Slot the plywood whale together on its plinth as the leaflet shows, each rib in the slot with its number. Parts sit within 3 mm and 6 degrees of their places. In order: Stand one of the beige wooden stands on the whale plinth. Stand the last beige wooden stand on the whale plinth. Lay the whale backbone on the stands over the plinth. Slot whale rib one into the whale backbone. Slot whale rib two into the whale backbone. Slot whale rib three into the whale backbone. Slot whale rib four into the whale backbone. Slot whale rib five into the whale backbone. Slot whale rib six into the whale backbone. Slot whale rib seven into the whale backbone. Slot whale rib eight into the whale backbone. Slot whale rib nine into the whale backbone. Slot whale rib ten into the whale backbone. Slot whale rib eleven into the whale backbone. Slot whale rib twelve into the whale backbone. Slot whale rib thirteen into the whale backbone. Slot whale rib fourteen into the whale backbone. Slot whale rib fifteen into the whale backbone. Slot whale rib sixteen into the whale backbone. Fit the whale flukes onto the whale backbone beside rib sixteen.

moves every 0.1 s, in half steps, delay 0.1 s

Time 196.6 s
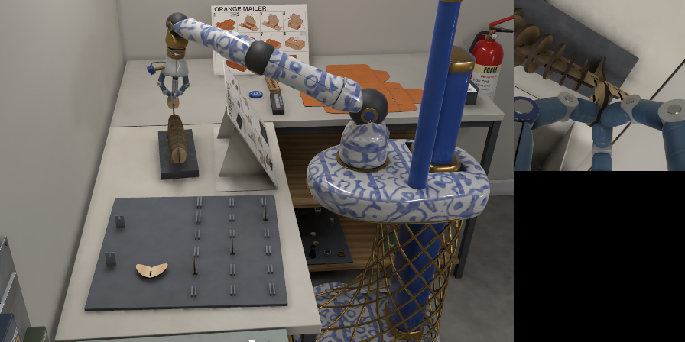C532 R436712703488599498482499598002t500491632i506506630m495506631e508658653

R500502500
R500508502
R502518502
R502522502
R500522500t500515488i484488484m517488483
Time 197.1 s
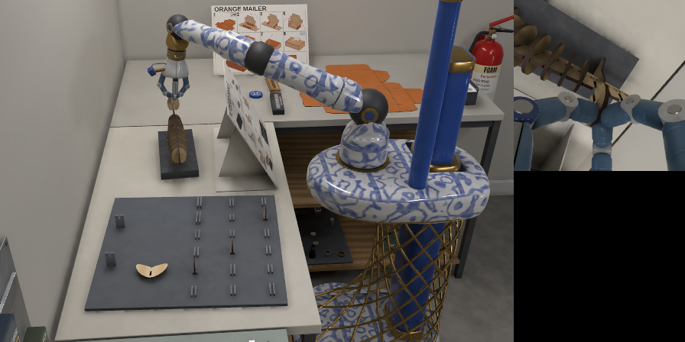C532 R436714703487599498482499598002t500491632i506506630m495506631e507658652

R500536498t500506496i494495495m507495495
R500546498t500499500i500500501m500500501
R500536500i501501500m499501500
R500516502t500498500i502501500m498501500
R500506502t500498499i502501499m498501499
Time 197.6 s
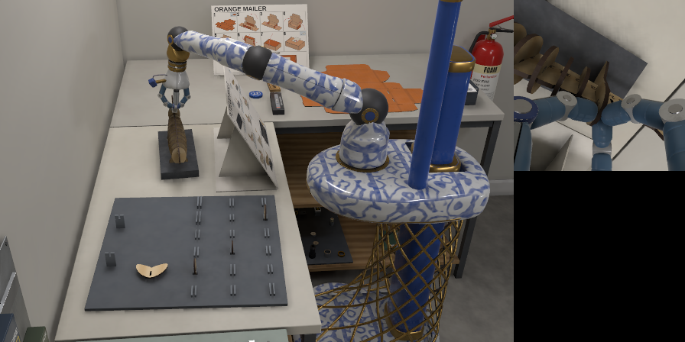C532 R436723703487599498482499598003t500489633i507506631m494506632e506660650

R500502502t500496499i503502499m497502499
Re496508498
Rt500498501i503501501m497501501
R500498500t500499501i503500502m497500502
Ri503499502m497499502
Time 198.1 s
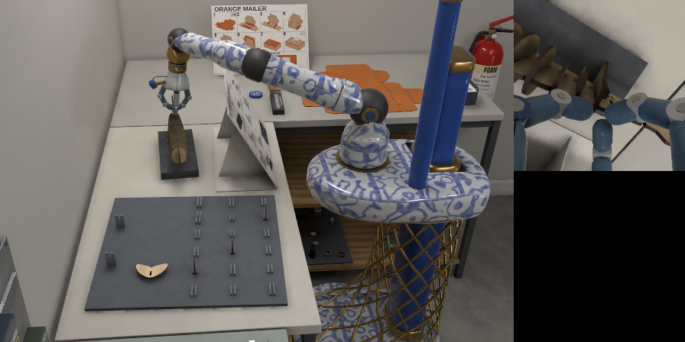C532 R436725703487599498482499598012t500485632i510509630m490509631e506662650

R500498500m497499501
R500486500
R500474494t500498500i503501500m497501500
R507466468500498500500t500496500i504502500m496502500
R512468436500494498500
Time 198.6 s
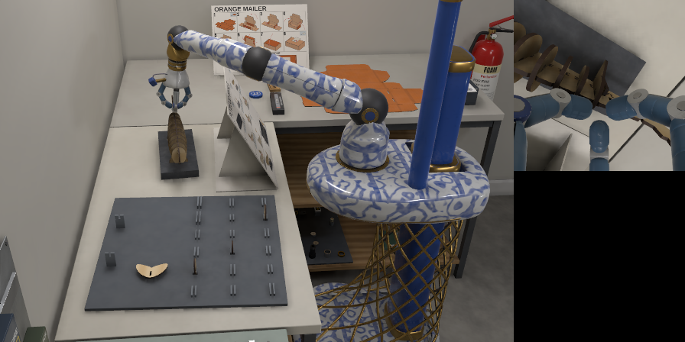C532 R436723703487599498482499598015t500484633i513508632m487508633e506661650

R517478409500484498500
R520492397500474498500
R524502391500468498500e523466409
R526506389500464498500e527470413
R528506393500464498500e533470423
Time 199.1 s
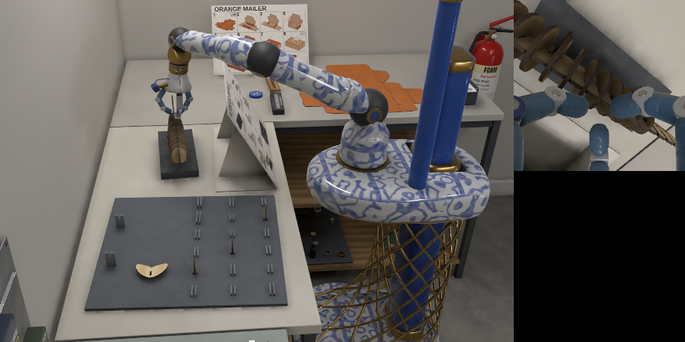C532 R441718679488599496465499593023t500481633i517510632m483510633e511649629

R530506395500464498500e536472431
R532508395498464498500e538474437
R536510395498462498500e542474439
R540510399500462498500e546472446
R544510399500464498500e548474450
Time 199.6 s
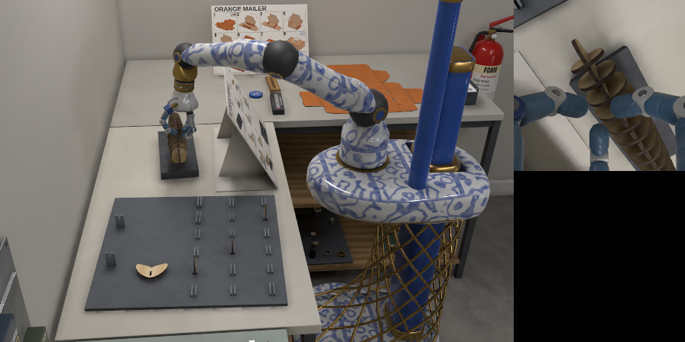C532 R449720650490599492435499576023t500480633i517510632m483510633e521641609

R548510400498464498500e552474452
R553510404498464498500e554474458
R561512408500464498500
R565512414500462498500
R573514419498462498500
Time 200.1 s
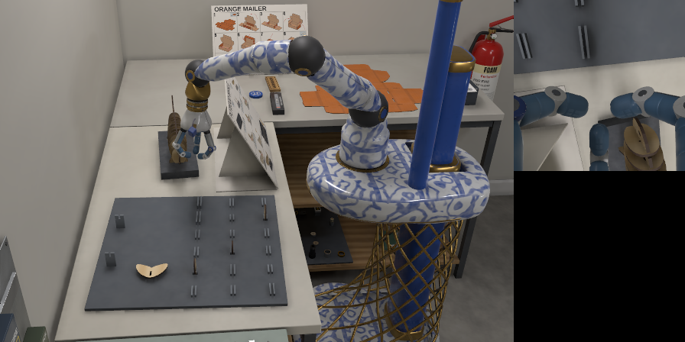C532 R462723623493599489413499549023t500480633i517510632m483510633e536633597

R579514427498464498500e565470482
R586516437500464498500e565470486
R590520445500464498500e562468494
R594524455498464498500e560468504
R597528461498466498500e556470510
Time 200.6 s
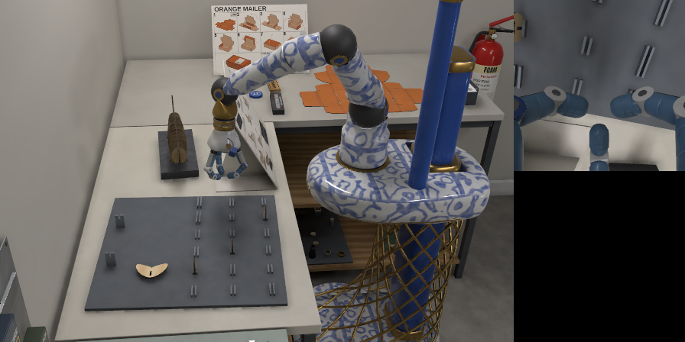C532 R482727605497599487402499520023t500480633i517510632m483510633e554624593

R593530471500474498500e548474512
R583534481500482498500e538480511
R564536490e522492505
R544532496500498498500
R522518499
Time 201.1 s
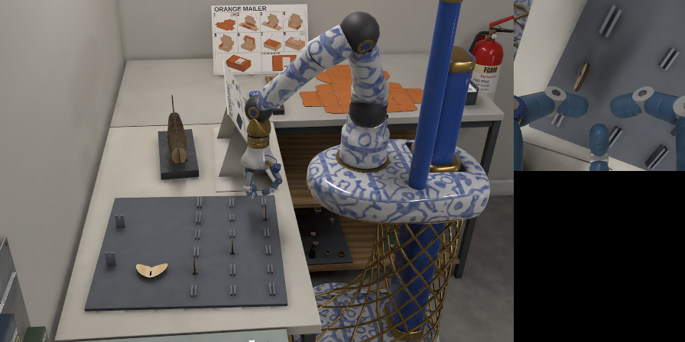C532 R508737596500599486400500495023t500480633i517510632m483510633e566618595

R506506500
R500500500500500500500
hold
R500502500
R500514500
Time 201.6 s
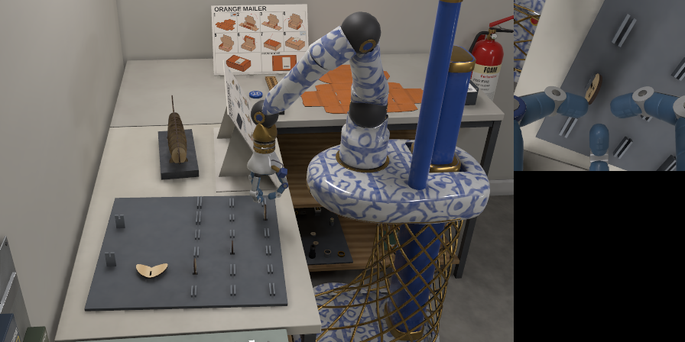C532 R511739596501599486400500495023t500480633i517510632m483510633e566618595

R500526498500498498500t500503500i498499500m503499500
R500532498t500506500i496498500m505498500
R502530500m505497500
R502524502t500504500i496498500m504497500
R502516502t500504500i496497500m504497500
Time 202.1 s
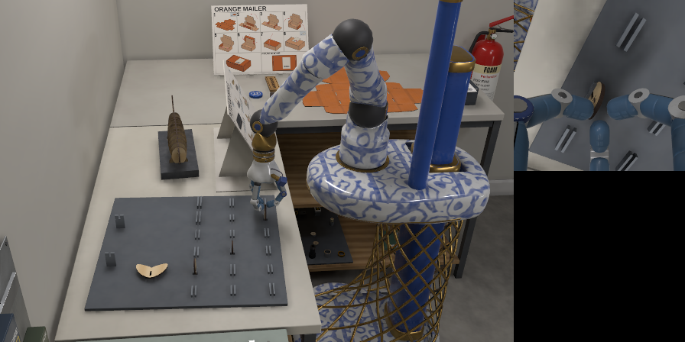C532 R511746596502599486400501494014t500486633i513508632m487507633e562622592

R502508500t500504500i496497500m505497500
Rt500504500i496497500m505497500
Rt500503497i496497497m505497496
Rt500511491i486492487m514491486
Rt500517484i479487477m521487476
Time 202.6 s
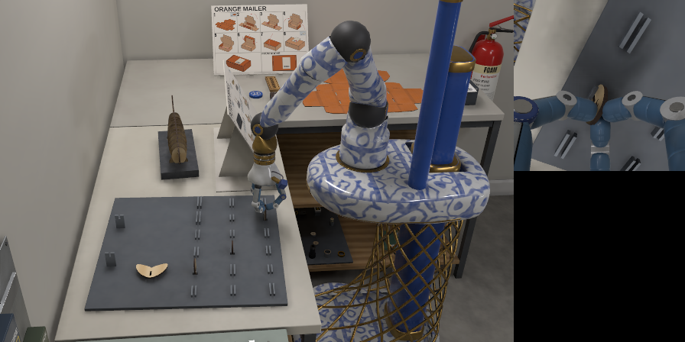C532 R511748596502599486400501494004t500489632i508506632m493505632e560623592

Rt500519484i480486477m520485476
R500498502t500520484i479486477m520484477
R500488500m521485476
R500476500t500519484
R500462500e528484509
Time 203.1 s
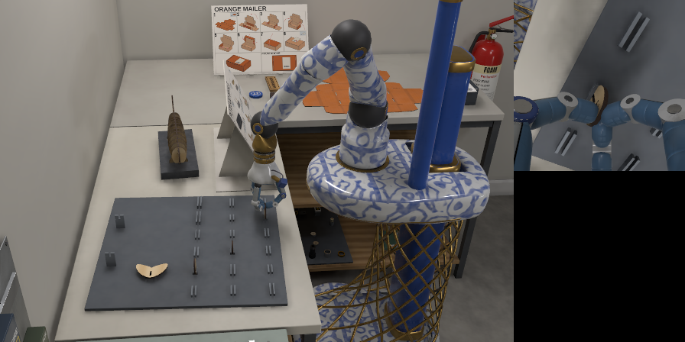C532 R511747596502599486400501494001t500490632i506506630m495506631e561622592

R500450500
R500446498
R500450500
R498470500
R498490500
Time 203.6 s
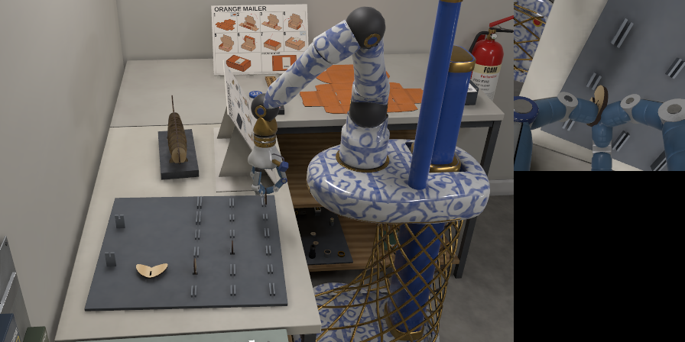C532 R511734596502599486400501494001t500490632i506506630m495506631e569616598

hold
hold
R480480501500502500500
R456460504500504500500
R432458510500510500500
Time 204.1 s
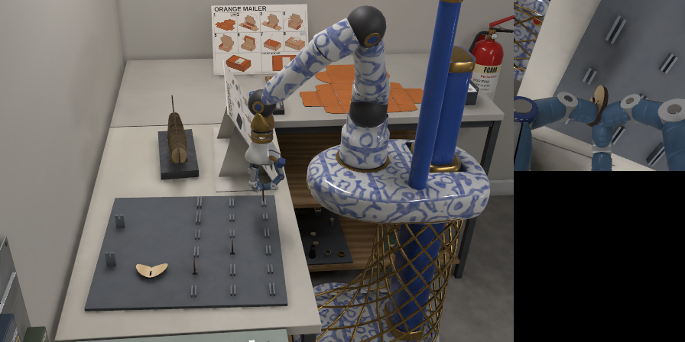C532 R508730596501599486400501495001t500490632i506506630m495506631e570616598

R415464517502518500500e461524477
R407468529502528500500e449530476
R405470539500534502500e443530484
R410474547498534502500e440528494
R412476557500534502500e438528502
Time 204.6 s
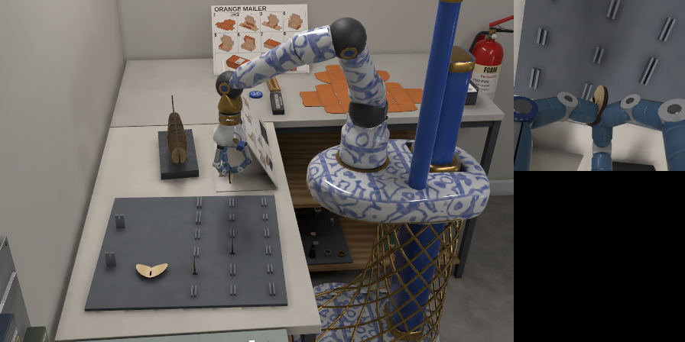C532 R485721604499599487402501518001t500490632i506506630m495506631e558621594

R416478565500536502500e436528508
R423480571500534502500e439526514
R431480580500534504500e441526522
R435482586500536504500
R441484590500536502500
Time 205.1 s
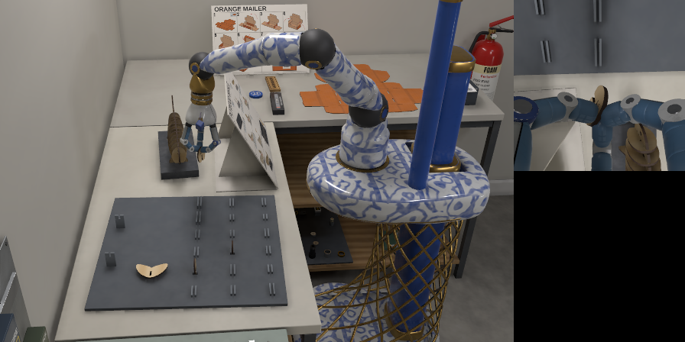C532 R464715623494599488413501548001t500490632i506506630m495506631e541629597

R447486594502536502500
R453488594502534502500
R459488597500534502500e450526542
R460490601500536502500e452528546
R464492601502536502500e456528552
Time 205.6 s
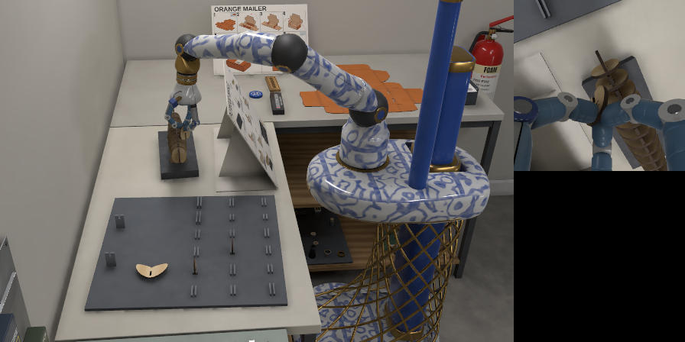C532 R450711649491599491434500575001t500490632i506506630m495506631e525637609

R466492603502534504500e460528559
R470492603500534504500e462528563
R472494605500536502500
R474496605502536502500
R474500603502532502500
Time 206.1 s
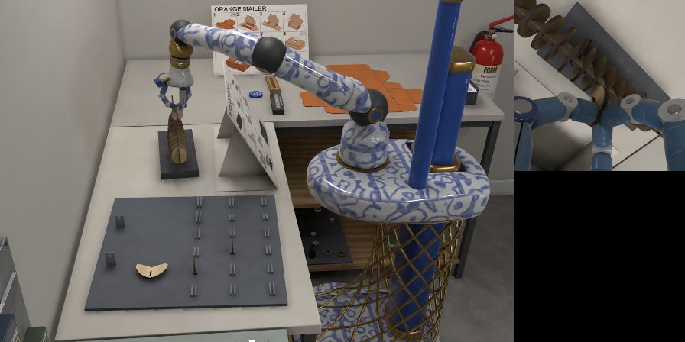C532 R442710678488599496462500593001t500490632i506506630m495506631e513645626

R474502603502530504500
R478508599500522504500
R481512587500512502500
R486518564
R488524544
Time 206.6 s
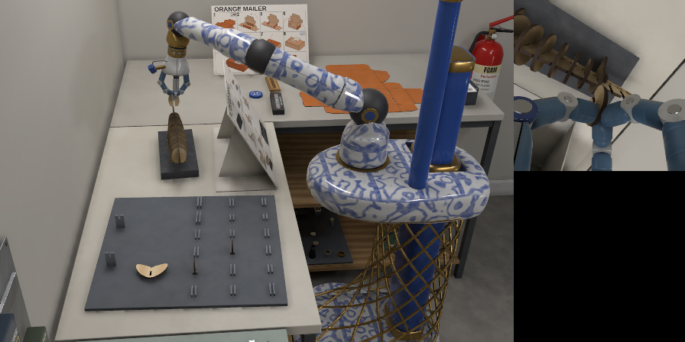C532 R437711702487599499481499598001t500490632i506506630m495506631e508656651

R493516522
hold
R500500500500500502500
hold
hold
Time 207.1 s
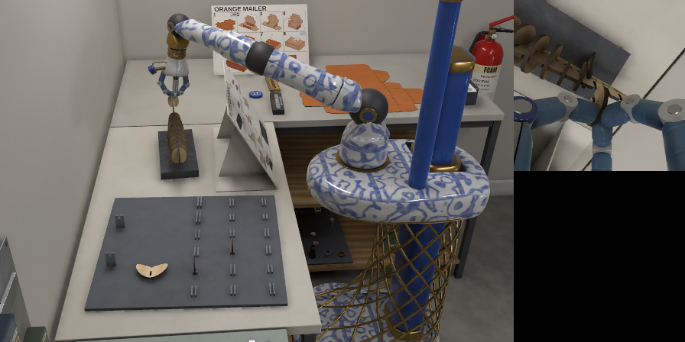C532 R436714708486599499481499598001t500490632i506506630m495506631e508660659

R498508500
R498516498
R500520498
R500522500t500515488i483488483m517488482e494512490
R500532500t500505496i494496495m507495495
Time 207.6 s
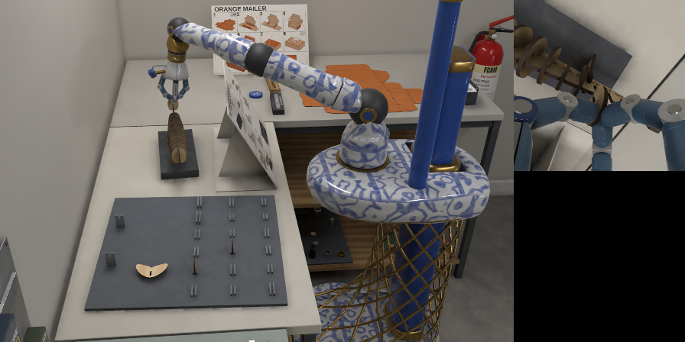C532 R435718708486599499481499598001t500490632i506506630m495506631e507661657

R500538500t500499500i500500501m500500501
R500530500i501501500m499501500
R500516500t500498500i502501500m498501500
R500504502t500498500i502501499m498501499
R500500504t500496499i503502499m497502499
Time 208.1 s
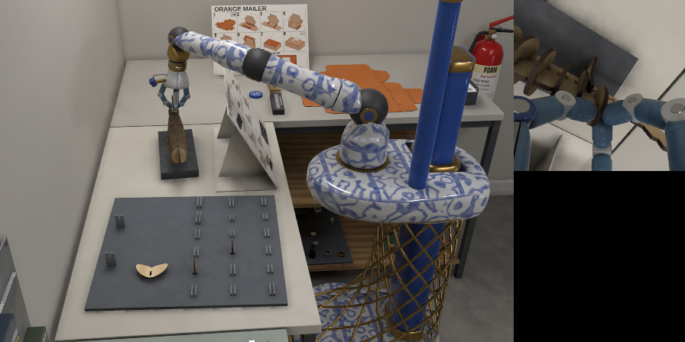C532 R435725708486599499481499598006t500488632i508507631m493507632e506664656

hold
Rt500498500i503501501m496501501
Ri503500502m496500501
Rt500500501m497500501
R500496500t500500501m498500501
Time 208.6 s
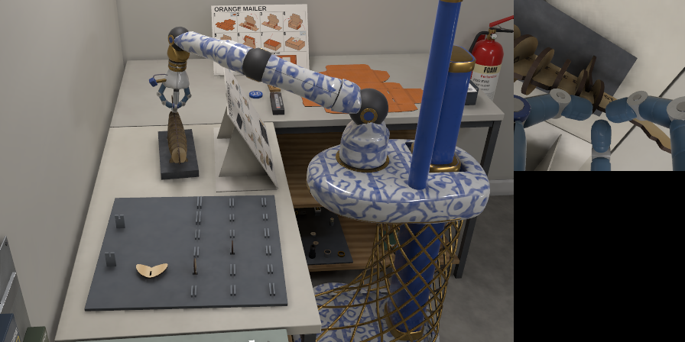C532 R435725708486599499481499598014t500484632i512508632m488508632e506664656

R500486500i501500501
R502472494t500497501i504501501m496501501
R507462472500498500500t500496500i505502500m496502500
R512460444500496498500
R515468416500490498500i502501500m498501500
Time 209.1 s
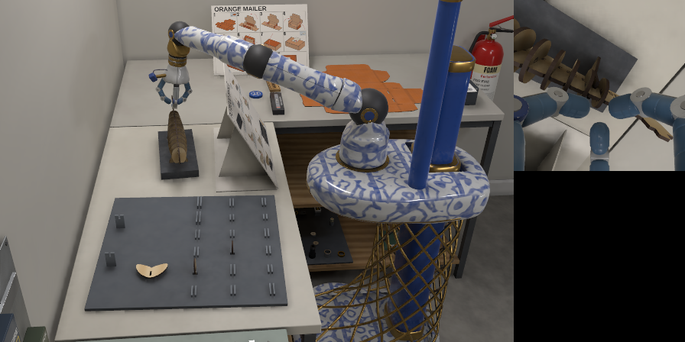C532 R436719704486599498480499598021t500481633i516509632m484509632e507660654

R520484401500484500500e512456400
R522496395498478500500e518464401
R522500393498472500500
R522504397498470500500
R522506395496470500500
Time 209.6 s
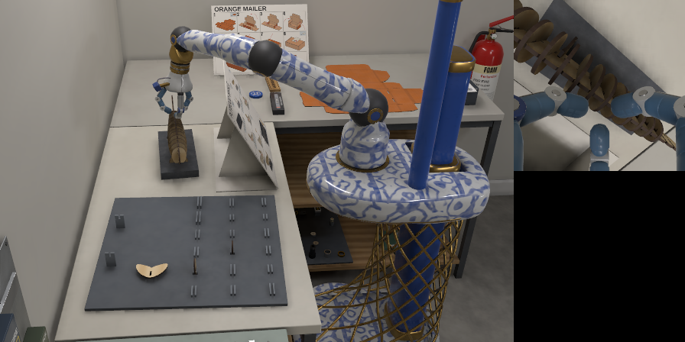C532 R441716677485599495462499592023t500481633i517510633m483510632e511648629

R520508395496472500500e530478437
R520510395498472500500e530482439
R520510397498470500500e532482445
R522510397496470500500e532484451
R522512395496470500500
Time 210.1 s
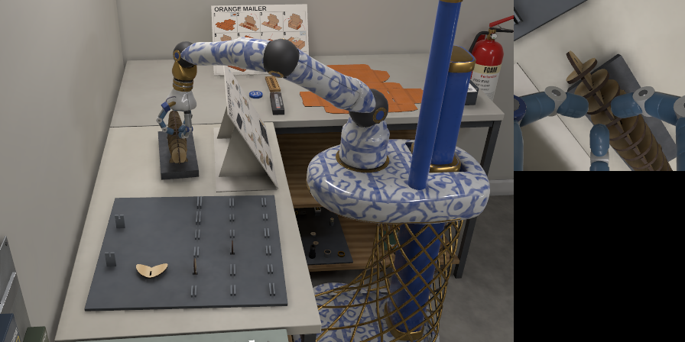C532 R446719648486598488438500578023t500481633i517510633m483510632e520641611

R520512397496472500500
R520514397498472500500
R520514397498470500500e529494461
R520514397496470500500e527498463
R520514395496472500500e527500467
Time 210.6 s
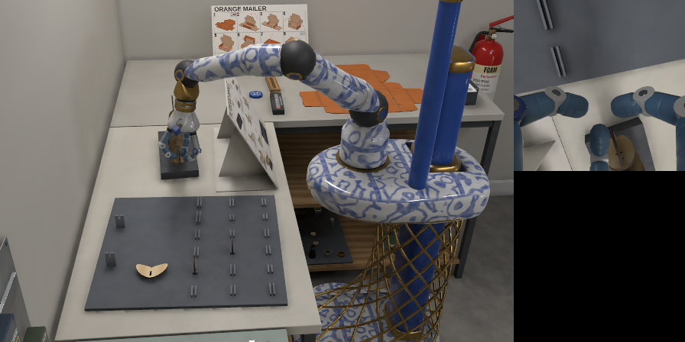C532 R451722619489598483419501558023t500481633i517510633m483510632e530638600

R520514395496472502500e525500469
R520516397496470502500e523502471
R520516397496470500500e519508471
R520516397496472500500
R522518395496472502500
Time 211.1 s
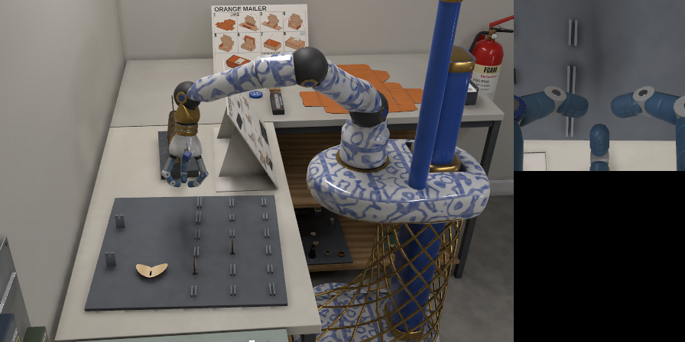C532 R457727590494597477406502534023t500481633i517510633m483510632e536639591

R520518399496472502500
R520518397496470502500e511520472
R520520395496470502500e509526468
R520520397496474502500e507528472
R520522401496476502500e505530474
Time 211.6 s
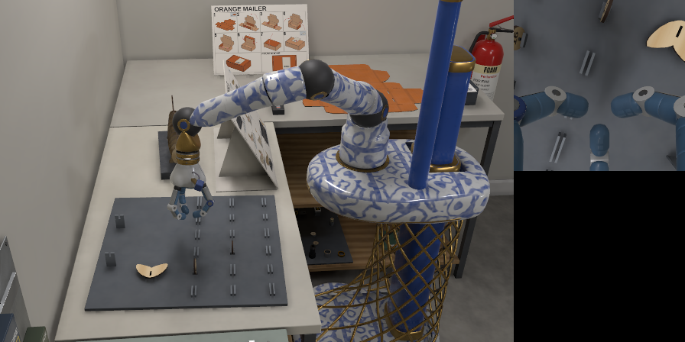C532 R462732561499597474400501507023t500481633i517510633m483510632e539643583

R517524409498482502500
R515526416498488502500
R512528436
R509528458
R505518478498500500500
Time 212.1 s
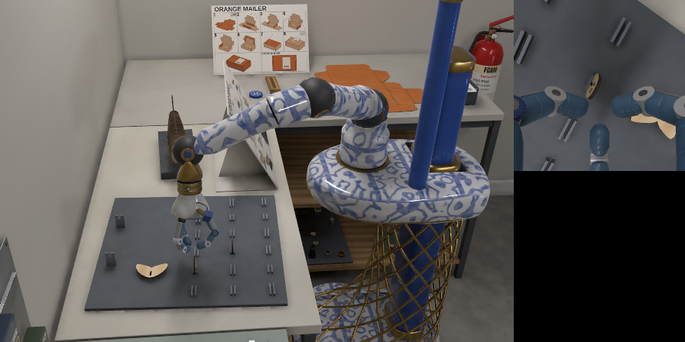C532 R466739541502596473400500495023t500481633i517510633m483510632e540652576

hold
hold
hold
R498512502
R496526504500500498500t500503500i498499500m502499500
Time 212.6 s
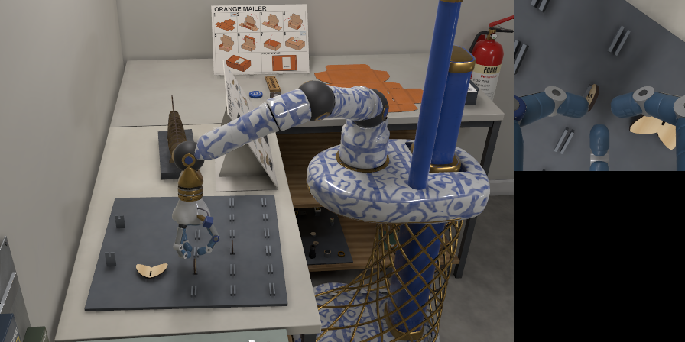C532 R466741538502596472400500495023t500481633i517510633m483510632e540654576

R498530504t500505500i496497500m504497500
R500530502t500505500
R504524500t500504500i496497500m504497500
R504518502t500504500i496498500m504498500
Rt500504500i495498500m504498500
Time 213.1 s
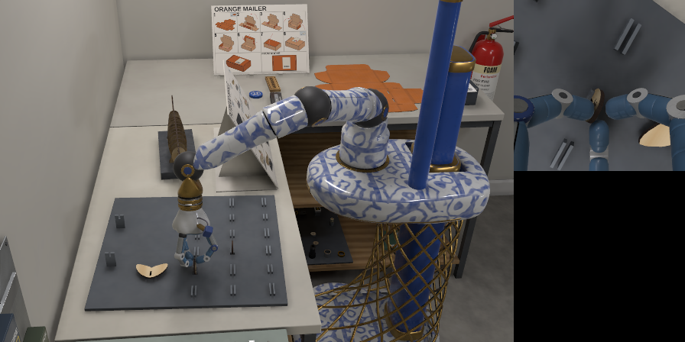C532 R466748538503596473400501495014t500486633i513507633m487507632e538657575

R500502500t500504500i495498500m504498500
Rt500499500i495497500m500499500
Ri495497500m499500500
Ri495496499
Rt500509494i491494491m511494492
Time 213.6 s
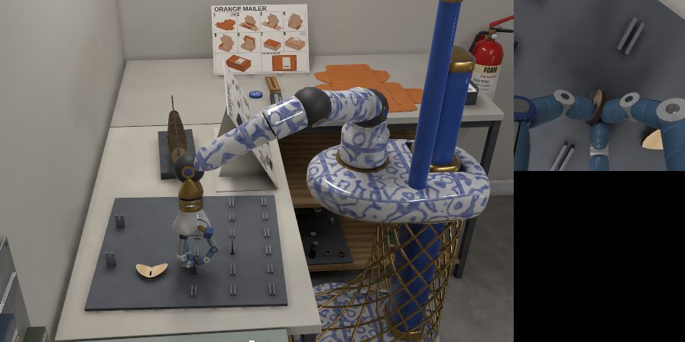C532 R467749538503596473400501495006t500487633i506505634m490506633e538658575

R500498500t500517488i484489482m520488482
R500488500t500522483i479485473m525486474
R500474500t500520484i478485473m523486475e506494498
R500460502t500520484
R500450500
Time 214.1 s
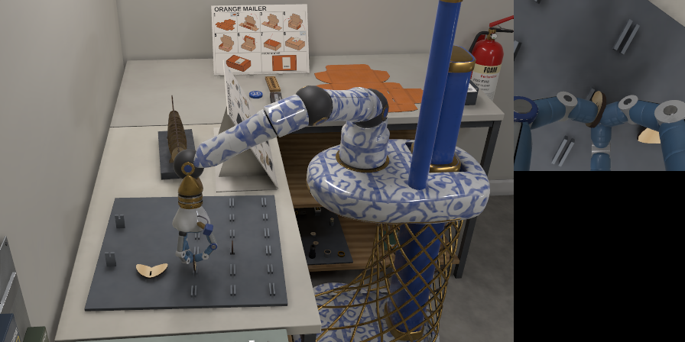C532 R467746538503596473400501495001t500490632i504505632m493506631e539657575

R500444500
R502448500
R500468500
R500490500
hold
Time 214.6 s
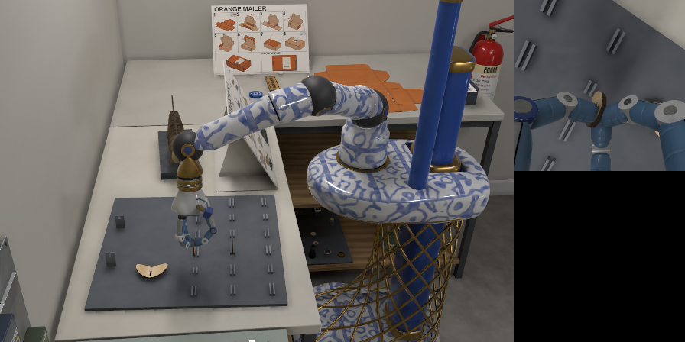C532 R467734538502596473400501494001t500490632i504506632m493506631e541651577

hold
R495480524
R490464550500502500500
R485462576500508500500e501466522
R481468591500514500500e501466524
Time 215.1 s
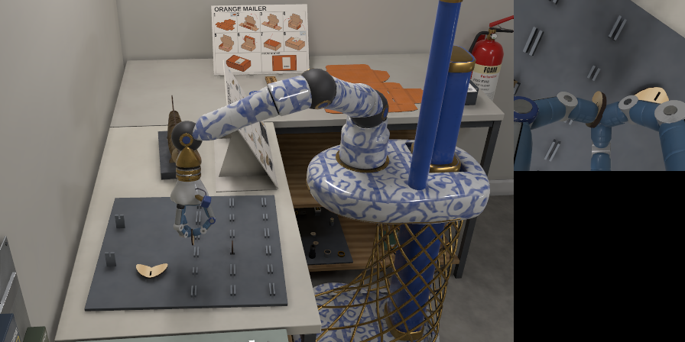C532 R465730546502596472400501496001t500490632i504506632m493506631e541648579

R480472599502520500500e501464528
R480476607502526500500e499466528
R480478607502530500500e497472528
R480480607502530500500e495474530
R480482609500530500500e491480530
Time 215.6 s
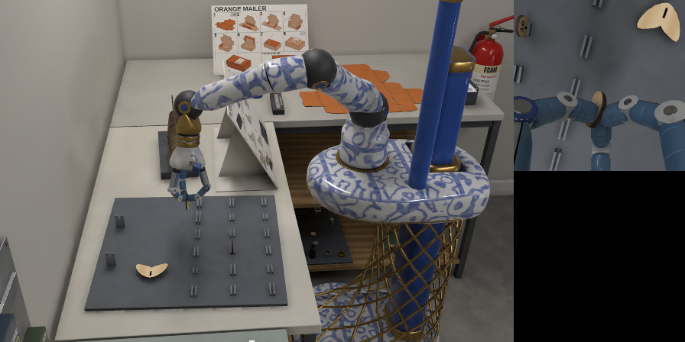C532 R460723574495596473402500519001t500490632i504506632m493506631e541638587

R478482609500530500500
R478484607502530500500
R478484607502530500500
R480484609502532500500e481494527
R480484607502530502500e479498525
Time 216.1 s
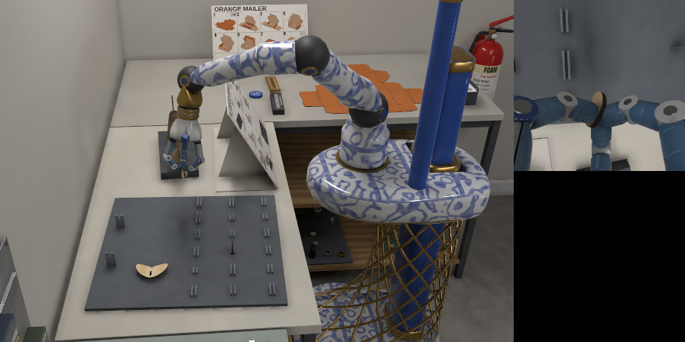C532 R454718604487596475411500546001t500490632i504506632m493506631e537633596

R480486605502530502500e477500529
R480488609500530500500e473504533
R478488609500530500500
R478488609502530502500
R480486609502532502500
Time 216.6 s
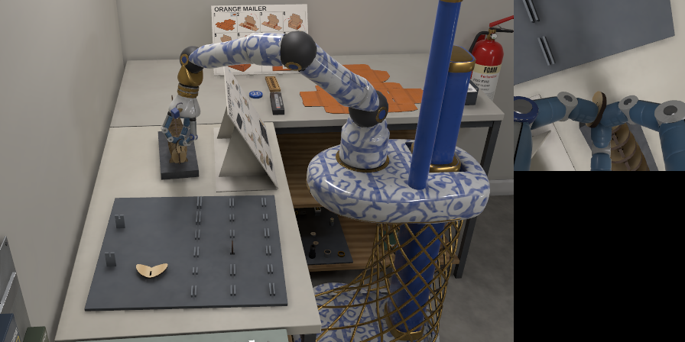C532 R448715633480596480428500569001t500490632i504506632m493506631e530634605

R480488607500530502500e469514539
R478490607500530502500e465520541
R478492609502532502500
R480492607502530502500
R480492607502530502500
